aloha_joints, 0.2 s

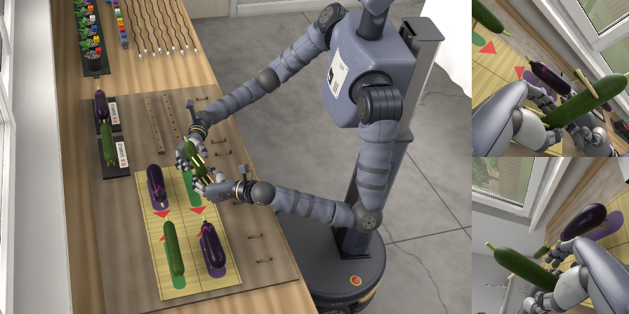R joints 35 10 -46 64 125 -39 14, 563 113 892, -31 93 20, 88 36 -30, 49, tips 15 13 125, 24 78 125, 6 78 125, -10 40 66, -21 39 60. L joints -2 25 -10 108 54 -32 68, 541 144 864, 35 -92 -17, -87 -39 30, 28, tips 15 -24 124, 24 -67 125, 6 -68 125, -10 -43 56, -22 -42 51. Torso joints 680. Base. Camera 653 1295 2042, -13 -71 -69, -99 12 6
[-0.039, 0.440, -0.173, 1.880, 0.937, -0.555, 1.191, 0.30, 0.015, -0.024, 0.124, 0.024, -0.067, 0.125, 0.006, -0.068, 0.125, -0.010, -0.043, 0.056, -0.022, -0.042, 0.051, 0.602, 0.181, -0.810, 1.125, 2.188, -0.682, 0.251, 0.51, 0.015, 0.013, 0.125, 0.024, 0.078, 0.125, 0.006, 0.078, 0.125, -0.010, 0.040, 0.066, -0.021, 0.039, 0.060, 0.680, 0.000, 0.000, 0.000]

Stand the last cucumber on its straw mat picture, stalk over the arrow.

[-0.040, 0.440, -0.173, 1.883, 0.935, -0.557, 1.193, 0.14, 0.018, -0.049, 0.116, 0.022, -0.054, 0.122, 0.006, -0.057, 0.122, -0.010, -0.042, 0.056, -0.021, -0.042, 0.051, 0.605, 0.169, -0.829, 1.142, 2.166, -0.649, 0.275, 0.43, 0.015, 0.017, 0.125, 0.024, 0.073, 0.125, 0.006, 0.074, 0.125, -0.010, 0.040, 0.066, -0.021, 0.039, 0.060, 0.679, 0.000, 0.000, 0.000]
